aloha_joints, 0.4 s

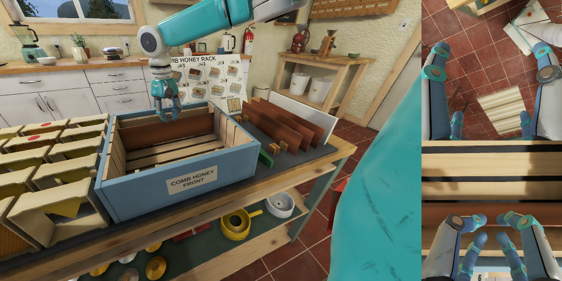R joints 72 45 -82 61 89 -73 8, 573 -314 124, 1 -3 -100, 93 37 0, 23, tips 0 -18 123, 18 0 123, 0 18 123, -18 0 123. L joints 76 89 -39 122 -62 109 -31, 324 342 447, 0 0 -100, 0 -100 0, 126, tips 0 73 123, 73 0 123, 0 -73 123, -73 0 123. Torso joints 525. Base. Head -46 34. Camera 138 -63 357, 57 -59 -56, -72 -70 0
[1.319, 1.548, -0.688, 2.131, -1.084, 1.896, -0.550, 1.00, 0.000, 0.073, 0.123, 0.073, 0.000, 0.123, 0.000, -0.073, 0.123, -0.073, 0.000, 0.123, 1.250, 0.781, -1.427, 1.056, 1.557, -1.267, 0.147, 0.18, 0.000, -0.018, 0.123, 0.018, 0.000, 0.123, 0.000, 0.018, 0.123, -0.018, 0.000, 0.123, 0.525, 0.000, 0.000, 0.000, -0.800, 0.599]

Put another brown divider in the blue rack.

[1.321, 1.547, -0.687, 2.130, -1.083, 1.897, -0.549, 1.00, 0.000, 0.073, 0.123, 0.073, 0.000, 0.123, 0.000, -0.073, 0.123, -0.073, 0.000, 0.123, 1.292, 0.913, -1.389, 1.205, 1.580, -1.347, 0.255, 0.21, 0.000, -0.020, 0.123, 0.020, 0.000, 0.123, 0.000, 0.020, 0.123, -0.020, 0.000, 0.123, 0.525, 0.000, 0.000, 0.000, -0.799, 0.599]
